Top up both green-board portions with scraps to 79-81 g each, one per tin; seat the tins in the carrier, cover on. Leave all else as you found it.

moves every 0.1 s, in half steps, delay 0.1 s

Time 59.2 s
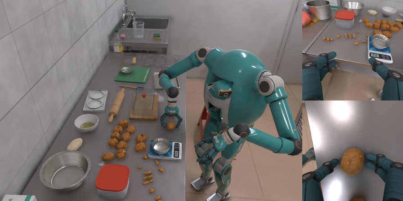C534 R529763570497598483401499515065t500458642i512540642m488540641e523716653 L557728475421562498497500600079t500549646i512453646m488452647e672720479

hold
Rm500501502
hold
R500500500
R500496500t500502497i500498497m500499498
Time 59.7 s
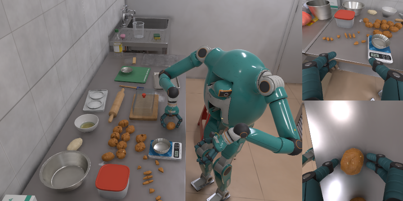C534 R530763570496598483401499515065t500458642i512540642m488540642e523716653 L557728475422562498497500600079t500549646i512453646m488452647e672720479

Rt500503500i500498500m500498500
R500500500t500506499i500496500m500495499
R500504500t500508499i500494500m500494499
R499506499t500499498i500498495m500498495
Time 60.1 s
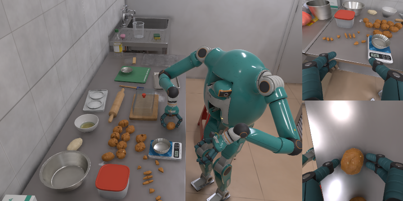C534 R530763570497598483401500515058t500462641i512538641m488538641e523716653 L557728475421562498497500600079t500549646i512453646m488452647e672720479

R500508497t500500494i500498493m500498493
R501508499t500499494i500500493m500499493
R501508499i500497493m500497493
R499508499t500505494i500496496m500496496
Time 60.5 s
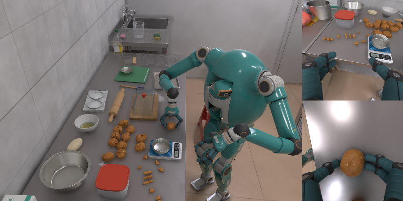C534 R530764570497598483401500515053t500464635i512534634m488534634e523717653 L557728475421562498497500600079t500549646i512453646m488452647e672720479

R499506499t500502497i500495497m500496497
R500504500t500502496m500497499
Rt500502499
Rt500503499
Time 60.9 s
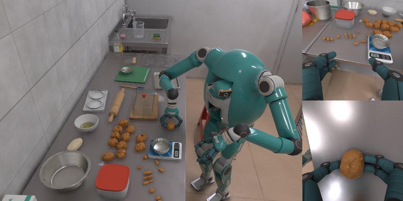C534 R529765570497598483401500515047t500466630i512530631m488530630e524718653 L557728475421562498497500600079t500549646i512453646m488452647e672720479

Rt500504500i500496500m500496500
hold
Rt500503500m500497500
Rt500503499i500499500m500499500
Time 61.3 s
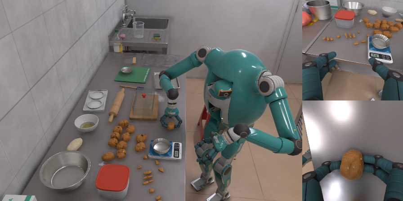C534 R530765570497598483401500515041t500469630i512527631m488527631e524718653 L557728475421562498497500600079t500549646i512453646m488452647e672720479

Rt500505498i500498499m500498499
Rt500507497i500496498m500496498
Rt500507497i500495498m500495498
Rt500506499
